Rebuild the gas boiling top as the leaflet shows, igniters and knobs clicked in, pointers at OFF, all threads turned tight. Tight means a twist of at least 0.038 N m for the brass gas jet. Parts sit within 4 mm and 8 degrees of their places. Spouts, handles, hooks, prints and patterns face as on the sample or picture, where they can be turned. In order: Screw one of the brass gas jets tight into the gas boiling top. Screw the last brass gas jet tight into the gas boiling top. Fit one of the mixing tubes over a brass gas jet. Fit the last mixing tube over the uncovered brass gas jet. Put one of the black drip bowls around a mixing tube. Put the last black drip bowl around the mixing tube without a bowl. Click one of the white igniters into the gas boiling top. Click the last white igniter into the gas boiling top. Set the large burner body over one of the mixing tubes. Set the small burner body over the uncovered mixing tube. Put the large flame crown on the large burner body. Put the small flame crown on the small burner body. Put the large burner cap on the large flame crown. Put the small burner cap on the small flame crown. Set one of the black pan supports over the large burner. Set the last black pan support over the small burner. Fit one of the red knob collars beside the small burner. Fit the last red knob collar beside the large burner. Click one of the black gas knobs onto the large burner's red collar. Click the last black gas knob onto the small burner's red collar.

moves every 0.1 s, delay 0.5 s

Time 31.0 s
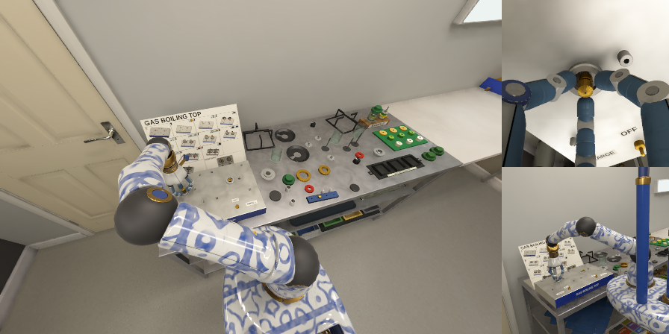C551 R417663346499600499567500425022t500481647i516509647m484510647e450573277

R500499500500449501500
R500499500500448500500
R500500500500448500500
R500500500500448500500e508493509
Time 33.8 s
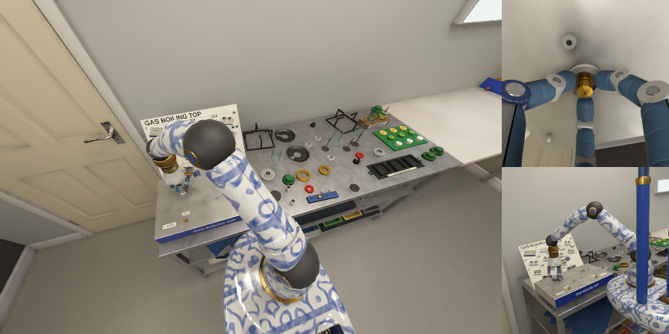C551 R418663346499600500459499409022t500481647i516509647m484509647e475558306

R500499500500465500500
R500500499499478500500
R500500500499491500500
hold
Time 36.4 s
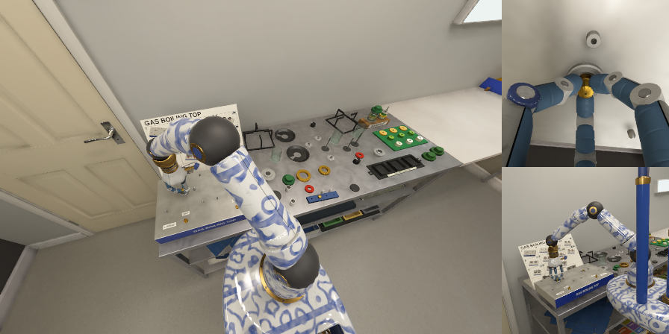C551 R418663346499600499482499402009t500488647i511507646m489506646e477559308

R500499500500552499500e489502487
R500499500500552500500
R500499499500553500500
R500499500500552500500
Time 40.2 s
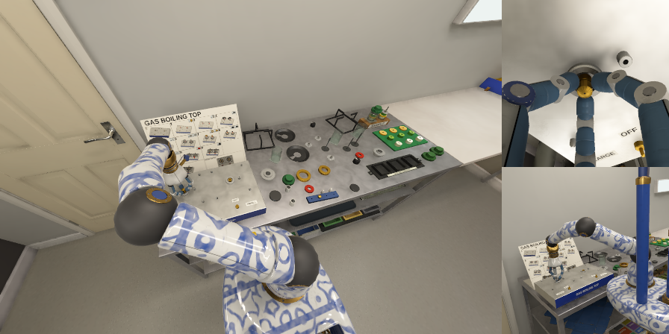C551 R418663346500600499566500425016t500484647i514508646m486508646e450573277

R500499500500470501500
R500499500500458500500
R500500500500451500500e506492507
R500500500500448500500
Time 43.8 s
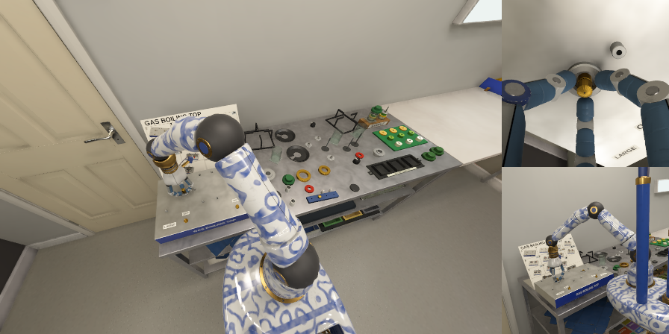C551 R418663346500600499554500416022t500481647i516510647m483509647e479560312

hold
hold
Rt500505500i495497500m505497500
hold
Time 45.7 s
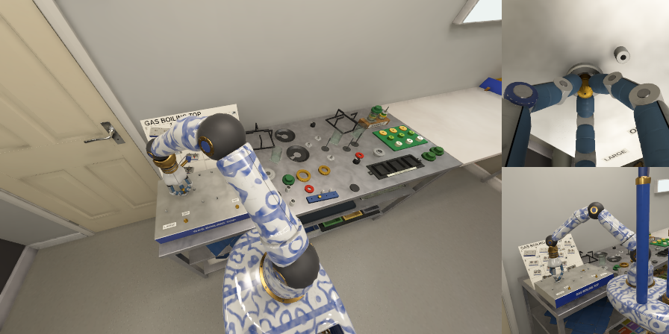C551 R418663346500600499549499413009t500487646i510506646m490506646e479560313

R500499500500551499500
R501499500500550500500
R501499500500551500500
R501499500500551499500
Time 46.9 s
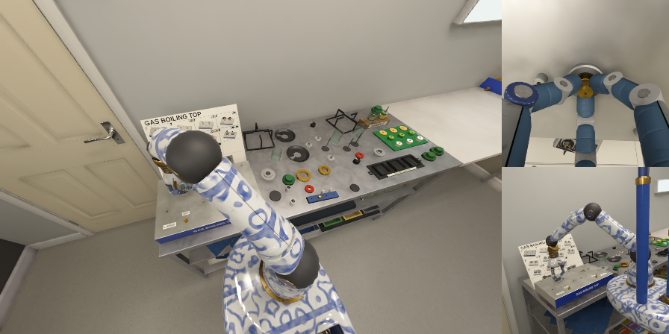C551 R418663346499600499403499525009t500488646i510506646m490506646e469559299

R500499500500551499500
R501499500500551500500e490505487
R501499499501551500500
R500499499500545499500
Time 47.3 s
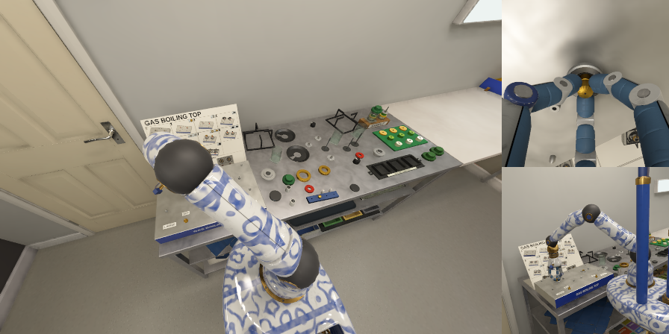C551 R418663346499600499449500586009t500488646i510506646m490506646e465561294

R500499500500534500500
R500498500500521500500
R500498499500509500500
R500499500m518488488
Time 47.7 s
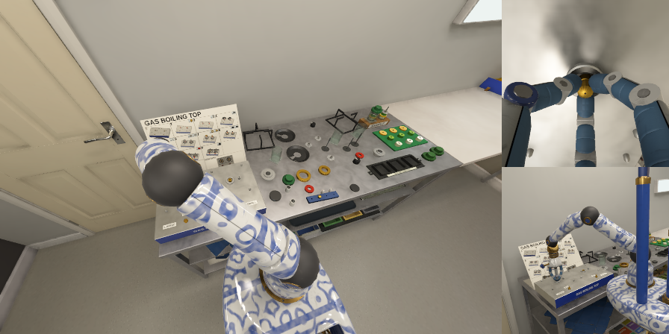C551 R418664346499600499515501599009t500487646i511506646m490506646e461563290

hold
hold
hold
hold
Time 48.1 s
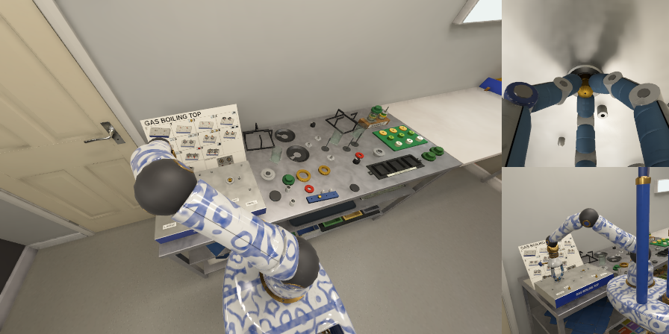C551 R418664346499600499564501577009t500488646i511506646m490506646e458565286

R500498499
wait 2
R500498499500510500500
R500498500500521500500
R500498499500531500500
R501498499500540500500
R500498500500544500500
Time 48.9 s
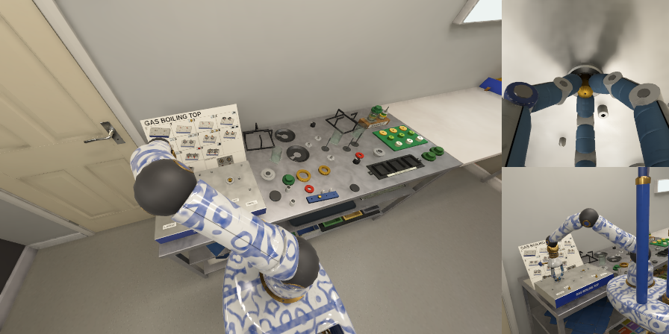C551 R418664346499600499564501576009t500488646i511506646m489506646e458565286

R500498500500544499500m516486488e490510490
R500498500500544499500t500510495i483496491m509487493
R500498500500544500500i482498491m507485493
R501498500500544500500i481499491m506483492
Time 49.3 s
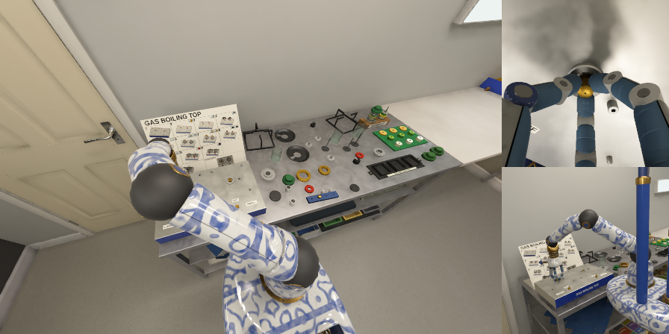C551 R418664346499600499584501555009t500488646i511506646m490506646e457566285

R500498500500543499500t500511494i481501491m507481491
R500498499500535499500t500513493i481501491m508480490
R500498499500525500500t501514492i480502490m509477488
R499498498500514500500t501515492i479502490m511474486
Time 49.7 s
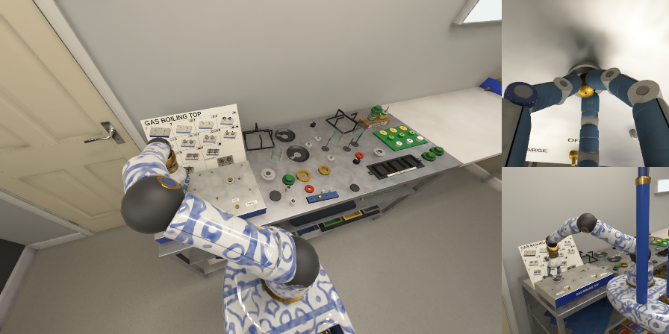C551 R418664346500600499598500482009t500488646i513501646m493510646e453569281

Ri480502490m510474486
Ri480503491
Rt501516491i481504491
Rt501512493i486500493m511481489
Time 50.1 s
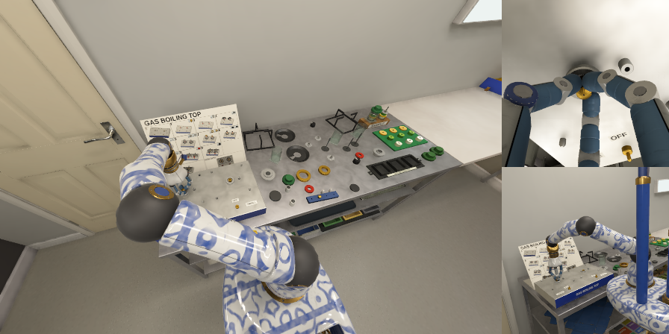C551 R418664347500600499573499431008t500488646i510500645m493511646e450573278

R498499498t500504498i495501498m504494497
Rt500499500i501500500m499500500
Rt500499500i501501500m498500500
R499500498t500498500m497500500
Rt500498500i500502499m497500500e498503497
R500499499500499500500t500496500i501503499m496501500
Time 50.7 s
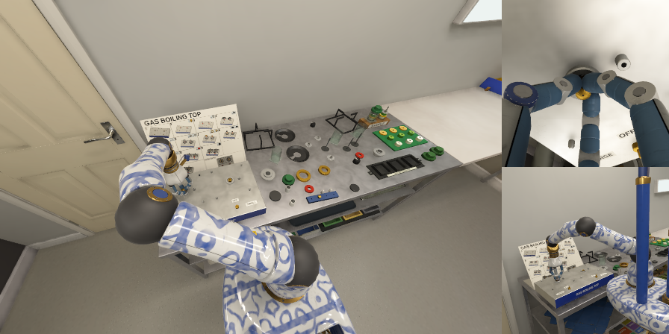C551 R418664347500600499567499426007t500488646i509500645m493512646e450573278

R500493499500498500500
R501487500500496500500t500499500i500503499
R502488500500490500500
R503490500500485500500i501503501m497498500
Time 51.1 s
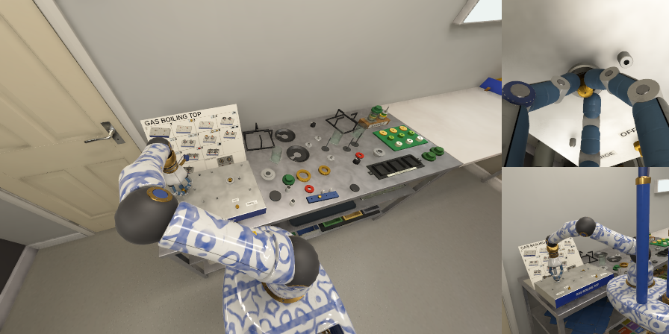C551 R418663346500600499567500426013t500485646i513500645m491513646e450573278

R505492501500482500500t500499500i502504502m497497500
R508493501500482500500i502504502m497497500
R510493500500482500500i501503501
R511493500500482500500m498499500
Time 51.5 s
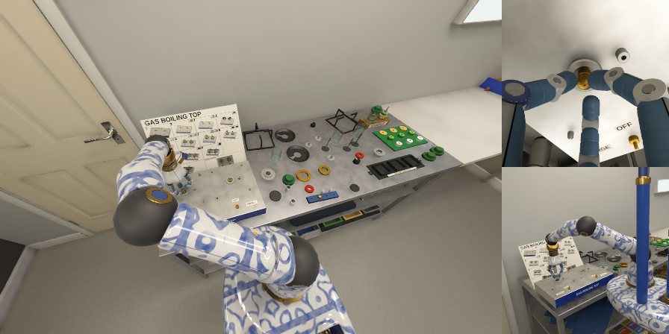C551 R418660346500600499571500429018t500482646i514503644m488514646e450572277

R514494500500482500500
R516495500500482500500i501501500
R518496500500482500500
R520496500500482500500
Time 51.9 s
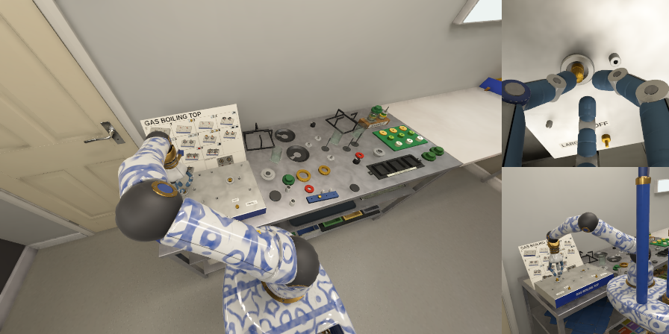C551 R420657346500600499587500451020t500482646i516508646m485511646e453568277

R523497500500482500500
R524497500500482500500
R526498500500482500500e513489501
R528498501500482499500e514489502
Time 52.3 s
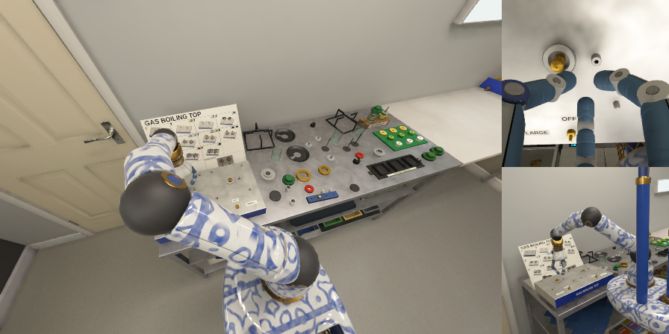C551 R427654346499600499597500477022t500481646i516509646m484510646e458563278

R529499500500482499500e516487504
R530499500500482500500e518487504
R532500500500482500500
R533501500500482499500
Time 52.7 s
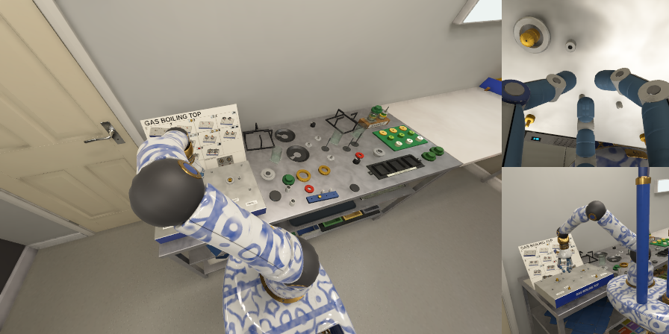C551 R435653346499600500600501501022t500481646i517509646m484510646e464556279

R535501501500482499500
R536501501500483500500
R536501500499483500500
R537502500500482499500
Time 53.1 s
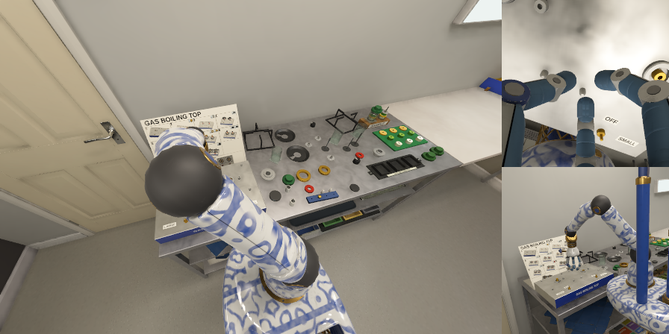C551 R450653347499600500595501532022t500481646i517509646m484510646e472550280

R538503500500482499500
R539503500500482500500
R540503500500482500500
R540503500500482499500
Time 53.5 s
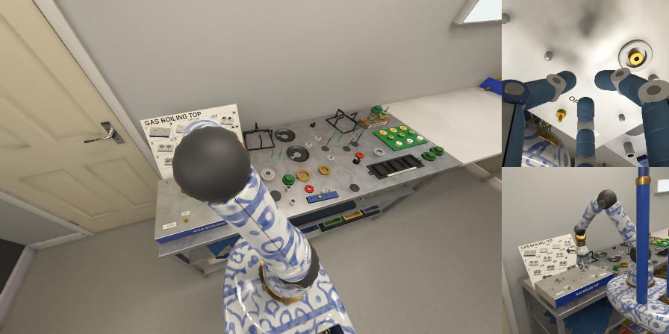C551 R466653347499600500582501557022t500481646i517509646m484510646e482545282

R540503500500482499500
R540503501500482499500
R540503501499482499500
R540503501498482500500
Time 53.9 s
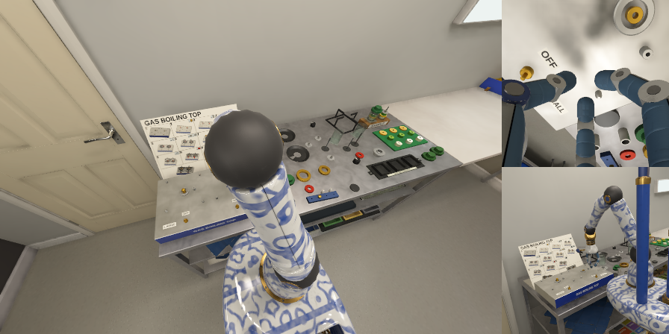C551 R483654347499600500563501577022t500481646i517509646m484510646e492541285

R540503501498482500500
R539503501498482500500e505502511
R538503500499482500500
R538503500500482500500
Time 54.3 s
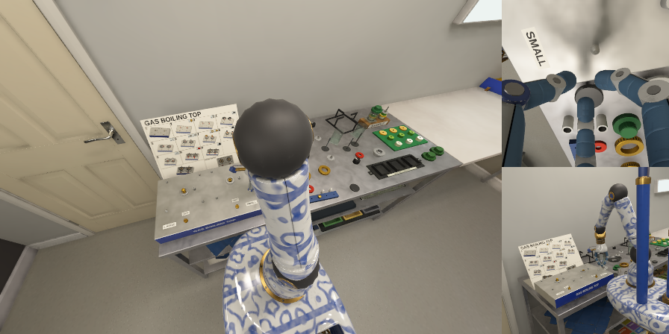C551 R501656347499600500540501592022t500481646i517509646m484510646e500539287

R538504500501482500500
R537504501501481500500
R535504501502482499500
R534504500502482499500
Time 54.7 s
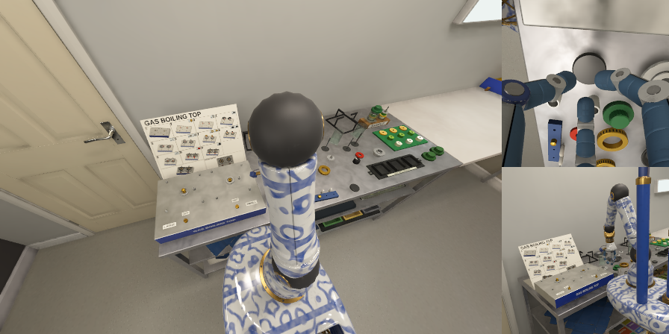C551 R518657347499600497513503599022t500481646i517509646m484510646e505539291

R533504500501482500500
R532505501501482500500
R531506500501482499500
R529505500500482499500
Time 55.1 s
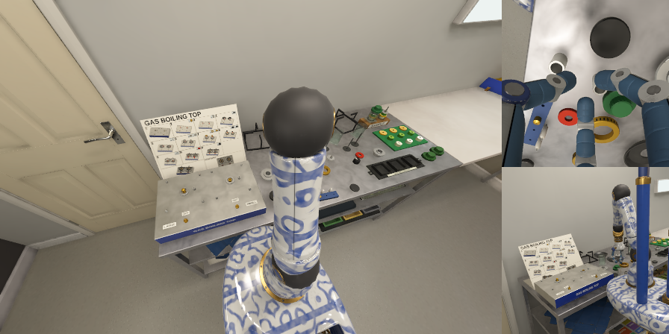C551 R535659348499600498485502599022t500481646i517509646m484510646e510539296

R527505500500482499500
R525506500500482500500
R523506500500482500500
R522506500500482500500
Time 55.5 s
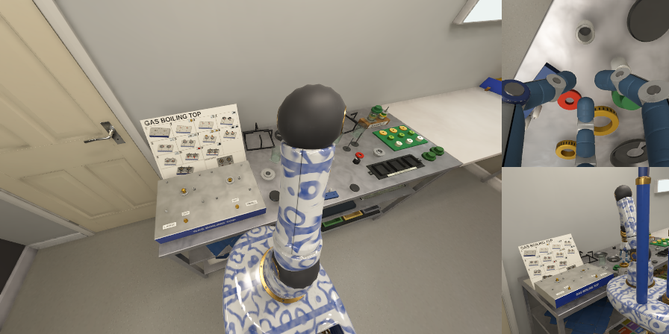C551 R550661348499600500458500591022t500481646i517509646m484510646e516541300

R520506500500482499500
R518507500500481499500
R516507500501482500500
R514507500501482500500e510505507
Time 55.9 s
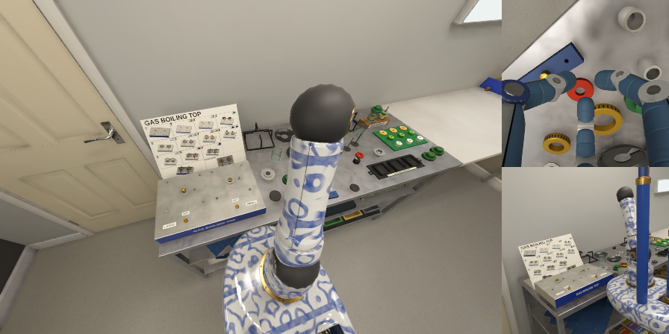C551 R562664348499600500435500576022t500481646i517509646m484510646e522543306

R512507500500482500500
R509508500500482500500
R507508500500482500500
R505508500500483499500
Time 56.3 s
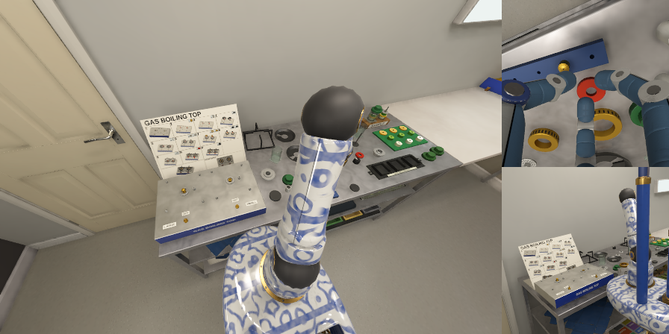C551 R570667348500600500416500555022t500481646i517509646m484510646e528545309

R503508500500486499500
R501506500500490500500
R500503500
R500501500500499500500
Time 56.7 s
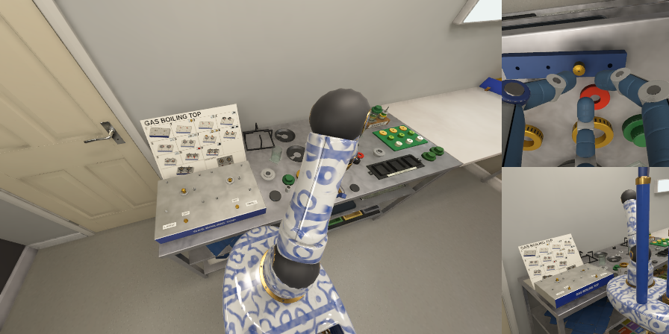C551 R575670348500600500405500533022t500481646i517509646m484510646e533548312

hold
hold
hold
hold
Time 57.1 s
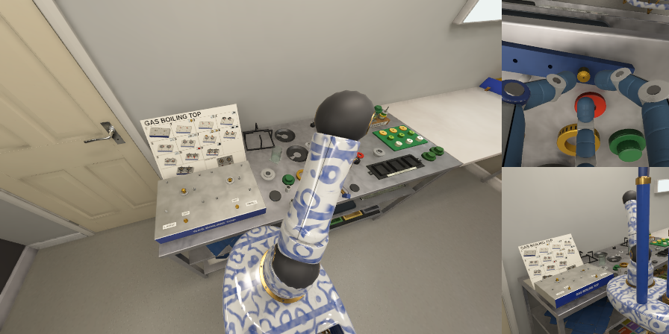C551 R576674348500600500401500511022t500481646i517509646m484510646e536549313

R500500500
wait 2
R501507501501500500500
R501514502
R501516501
R500513500
R499508500
hold
R500501500m500499500
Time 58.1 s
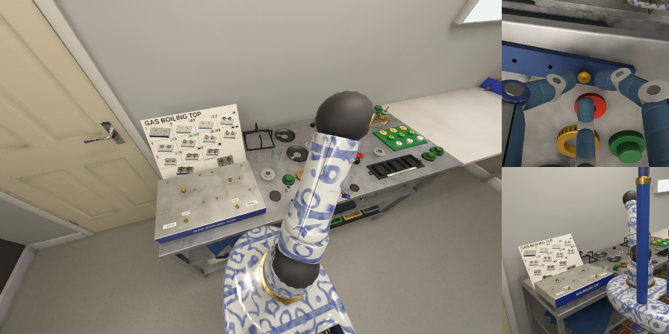C551 R576674348500600500401500511022t500481646i517509646m484510646e537550314

Rt500504499i495497498m505497498
Rt500508497i490495495m510494495
hold
R500500500t500502499i497498499m504497498
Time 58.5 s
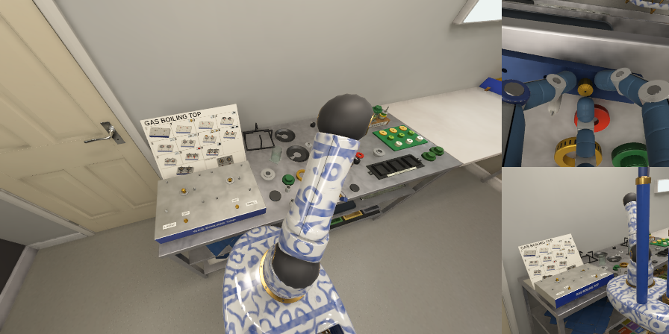C551 R577680349500600501401500511022t500481646i517509646m484510646e540552317

R500497500t500502500m502499500
R500493500t500502499i497498499
R500491500t500504499i496497499m503499499
R500491500500499500500m504498498
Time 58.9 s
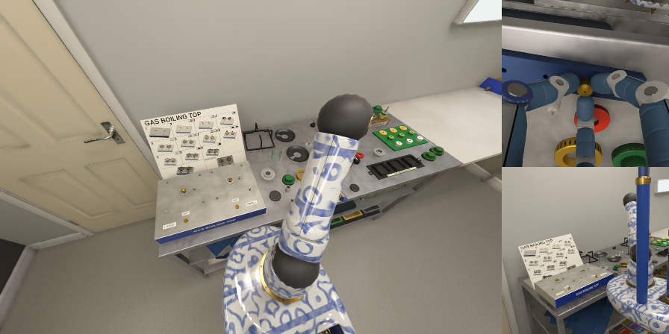C551 R577681349500600501401500511012t500486645i512507644m488507644e540553317

R499489501500496500500i496497498
R497487502500492500500t500504498i495496497m505497498
R493485504500488500500t500505498
R487484508500485500500
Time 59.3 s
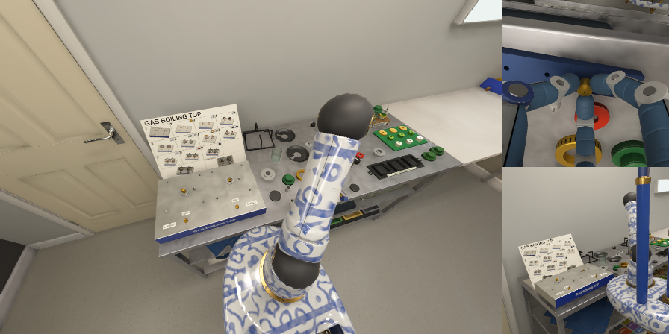C551 R577679348500600501401500511012t500486645i512507644m488507645e539552316

R481481512500484500500
R476478515500483500500i494496497m505497497
R473476516500483501500
R472476517500484501500i494495497m506497497
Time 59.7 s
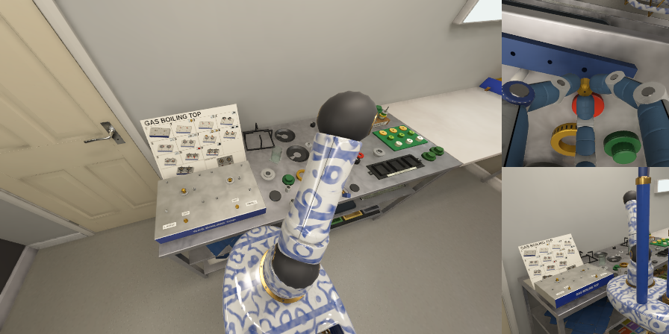C551 R576674349500600501400500502011t500486645i511506645m489506645e538549313

R472478517500484500500t500506497
R474480515500483500500i493495496
R479483512500483500500m506496497
R485487510500484500500
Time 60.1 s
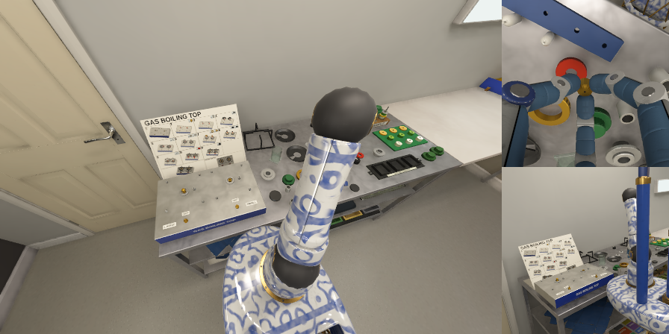C551 R567665355500600501403500477011t500486645i511506645m489506645e533545308

R491493506500487501500
R496497503500490501500
hold
R500499500500499500500
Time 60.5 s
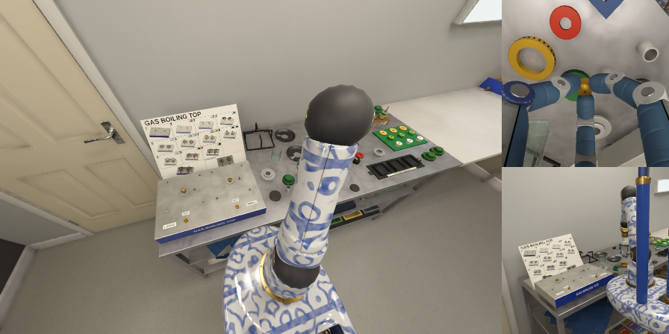C551 R556656361500600501410501456010t500486645i511506645m489506645e528542304

R500500500
R500500500
hold
B500505500
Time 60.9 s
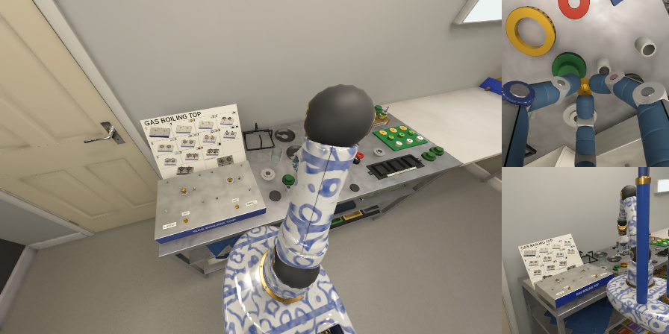C551 R551652364500600501422500437010t500486645i511506645m489506645e527542302

B500513500
B500522499
Ri494494496m506497497 B500531499
B499538499
B499543498
B500547498
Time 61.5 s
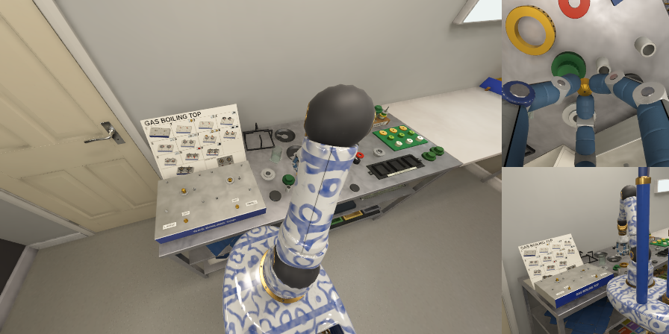C551 R551652364500600501422500437010t500486645i511506645m489506645e526542302

B500549498
B499550498
B499549499
B500547499
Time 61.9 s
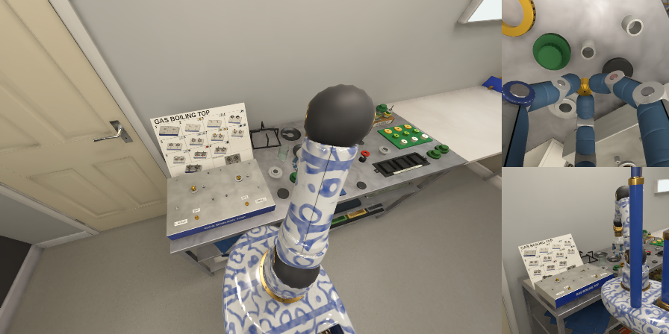C551 R551652364499600501422500437010t500486645i512506645m489506645e527542302

B500542499
B500536498
B499528499
B499520499
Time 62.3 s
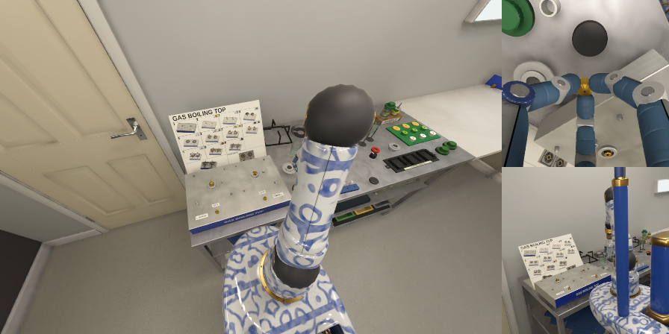C551 R551652364500600501422500437010t500486645i512506645m489506645e525542301

B500511500
hold
hold
hold
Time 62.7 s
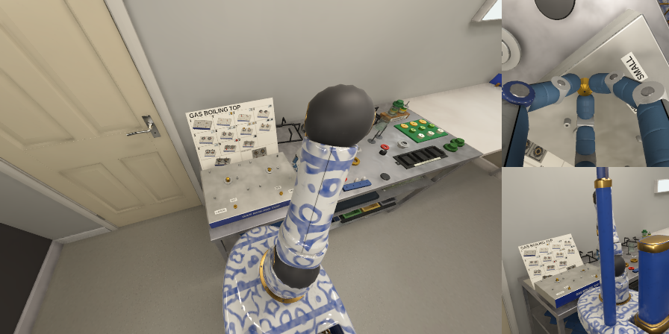C551 R551652364500600501422500437010t500486645i512506645m489506645e526542302

hold
hold
hold
R499500501500496500500
